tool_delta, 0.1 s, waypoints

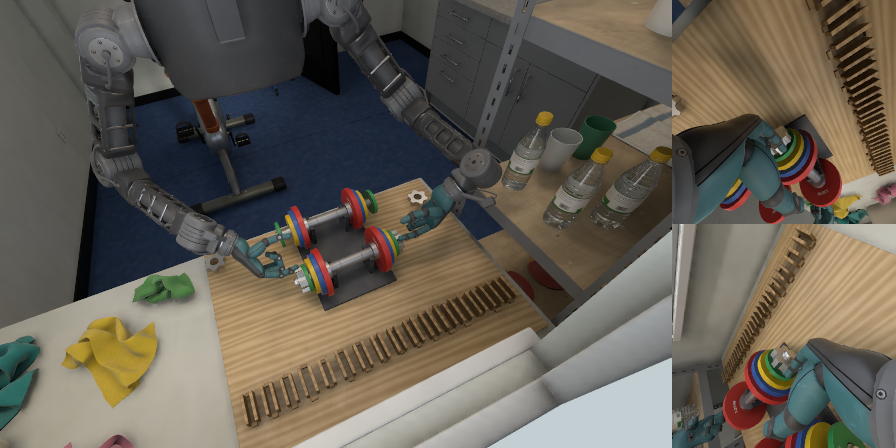R -157 653 447, 94 8 32, 14 78 -61, 47, tips 15 2 124, 13 84 125, 6 43 74, -10 40 66. L 126 632 495, -92 10 -37, -4 -98 -18, 47, tips 15 -2 124, 19 -84 127, 6 -44 74, -10 -40 66. Base. Camera 788, -5 77 64, 100 7 0

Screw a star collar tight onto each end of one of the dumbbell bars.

R520502502501500498501t500500500i502500500m499500499r500500500 L483495502499500497499t500500500i495501499m500500500r500500500 B499500500
